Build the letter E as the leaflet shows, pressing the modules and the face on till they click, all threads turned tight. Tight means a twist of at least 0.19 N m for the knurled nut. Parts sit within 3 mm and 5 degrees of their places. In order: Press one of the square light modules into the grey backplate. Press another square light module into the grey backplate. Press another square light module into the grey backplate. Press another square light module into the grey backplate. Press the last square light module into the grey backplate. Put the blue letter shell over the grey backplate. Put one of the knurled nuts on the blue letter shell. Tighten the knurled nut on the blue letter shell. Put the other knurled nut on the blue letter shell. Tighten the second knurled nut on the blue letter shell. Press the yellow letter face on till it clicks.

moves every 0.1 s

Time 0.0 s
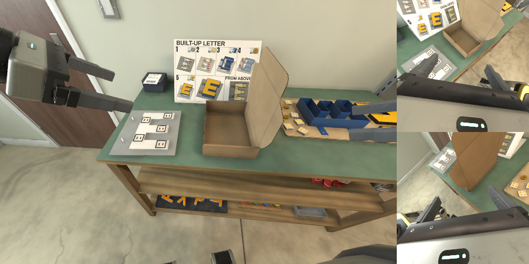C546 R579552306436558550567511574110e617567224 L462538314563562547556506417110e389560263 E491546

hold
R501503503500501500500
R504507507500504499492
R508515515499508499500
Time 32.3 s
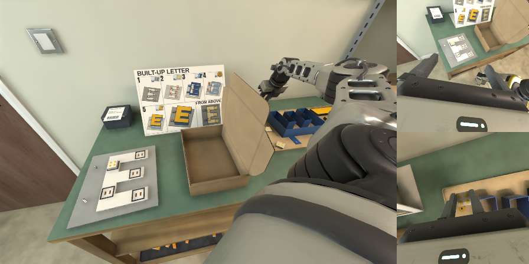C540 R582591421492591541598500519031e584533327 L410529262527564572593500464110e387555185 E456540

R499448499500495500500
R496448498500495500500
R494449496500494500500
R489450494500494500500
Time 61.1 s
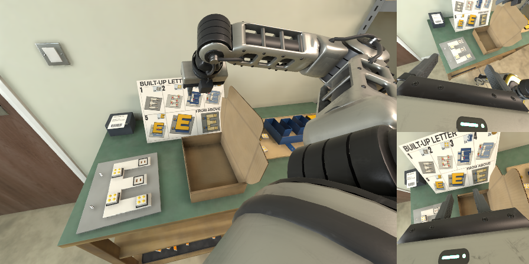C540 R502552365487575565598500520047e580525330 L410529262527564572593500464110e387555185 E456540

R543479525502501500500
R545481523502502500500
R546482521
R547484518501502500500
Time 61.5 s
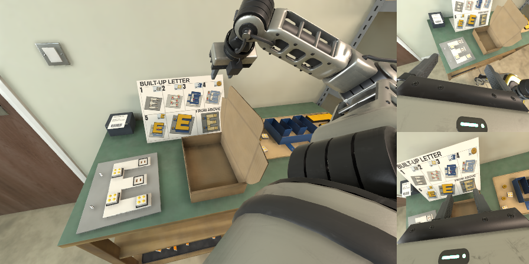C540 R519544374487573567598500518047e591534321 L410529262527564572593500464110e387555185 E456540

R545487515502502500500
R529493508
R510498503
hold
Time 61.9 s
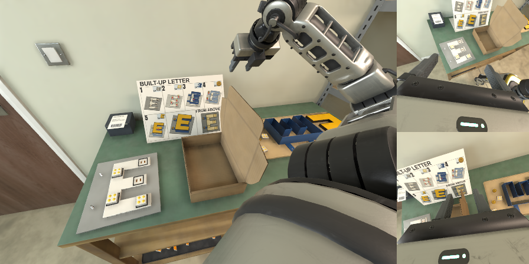C540 R534540379488572568599500517047e595539316 L410529262527564572593500464110e387555185 E456540

hold
hold
hold
R522497503500501500500e505513492
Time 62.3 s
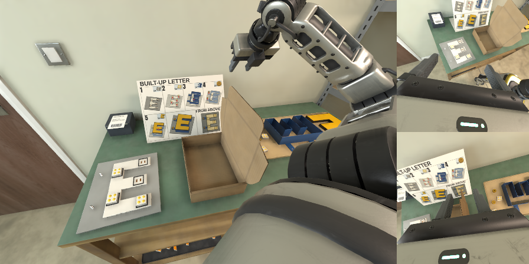C540 R535540380489572568599500517047e595539316 L410529262527564572593500464110e387555185 E456540

R544495508501502500500
R554498510501502501500
R553501511501503500503
R552505512501503500500e507519482
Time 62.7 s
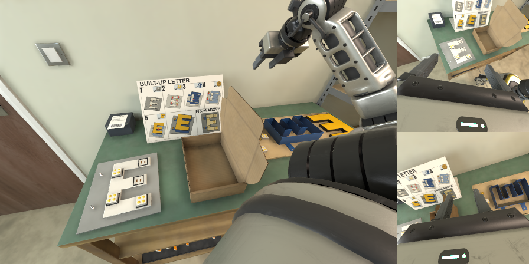C540 R555539384490571570599500513048e599548308 L410529262527564572593500464110e387555185 E456540

R550510514502503500500e505519483
R548517515502504500500e504517483
R545524515501504500500e504515483
R536533512501503500500e504515481
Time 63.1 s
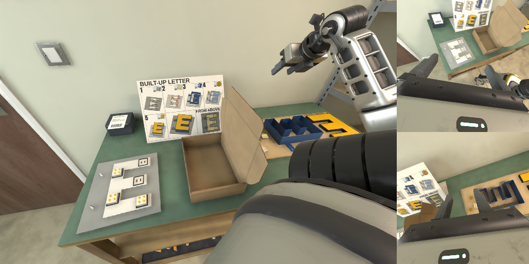C540 R578548391494570571600501508050e601555301 L410529262527564572593500464110e387555185 E456540

R528542509502503500500e503518478
R519548506502503500500e501520477
R513551504e499520479
R507551503501502500500e498519480
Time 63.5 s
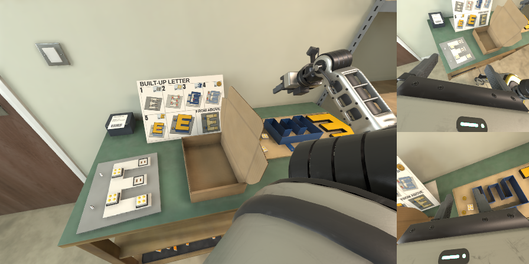C540 R586569393496568573600500505050e602563291 L410529262527564572593500464110e387555185 E456540

R504552502502502500500e497518481
R502553500e495518482
R500553500501501500500e498511484
R499552500501501500500e504498487
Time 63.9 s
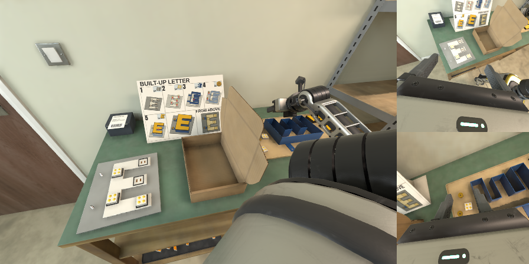C540 R586592394498567575600500503050e600570284 L410529262527564572593500464110e387555185 E456540

R500552499501501500500e508489491
R501549499501502500500e505493496
R500543500501501500500
R500531500501500500500
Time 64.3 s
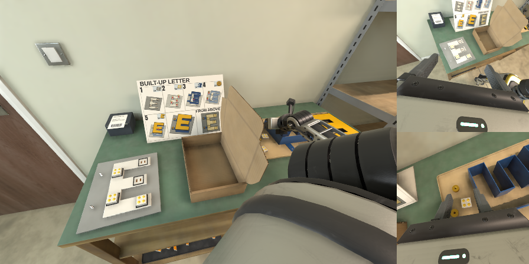C540 R586611394499566575600500501050e602568282 L410529262527564572593500464110e387555185 E456540

R500519499
R500509499
hold
hold
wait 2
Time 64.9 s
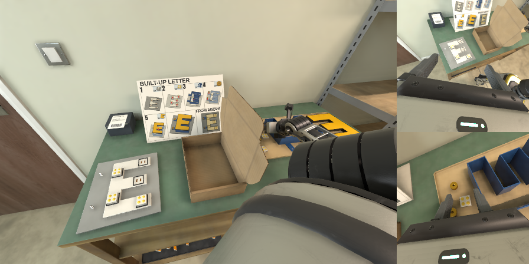C540 R586616393499565576600500501050e601570282 L410529262527564572593500464110e387555185 E456540

R499505501500501500496
R499512502500501500492
R499519502
R499522502
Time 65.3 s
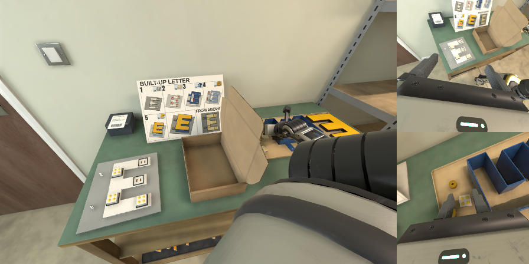C540 R586621394500565576600500500042e599572283 L410529262527564572593500464110e387555185 E456540

R500519501
R500513500
R500506499
R500502499500501500500
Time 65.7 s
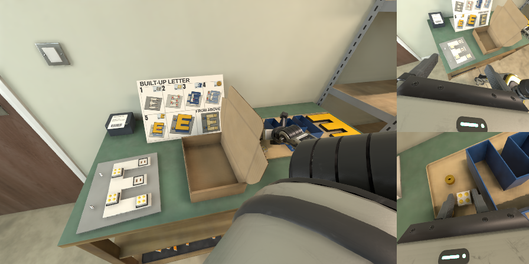C540 R586627394500565576600500500042e598575283 L410529262527564572593500464110e387555185 E456540

hold
R500500500500500500460
R500500500500500500460
R500500500500500500460
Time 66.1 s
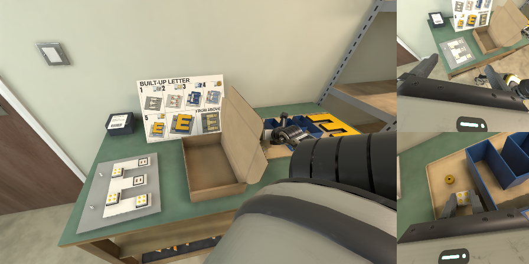C540 R586627394500565576600500500031e597575283 L410529262527564572593500464110e387555185 E456540

hold
hold
hold
R501493500
R501485500
